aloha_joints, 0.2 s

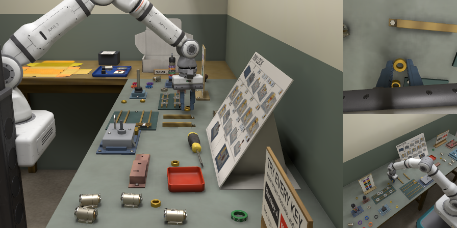R joints 70 47 82 0 51 102, 278 -594 24, 0 0 -100, -14 99 0, 25. Torso joints 438. Base. Camera -1219 -508 452, 96 -2 -29, -2 -100 0
[1.219, 0.827, 1.426, 0.000, 0.884, 1.781, 0.23, 0.438, 0.000, 0.000, 0.000]

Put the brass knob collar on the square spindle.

[1.242, 0.739, 1.492, 0.001, 0.906, 1.770, 0.00, 0.438, 0.000, 0.000, 0.000]
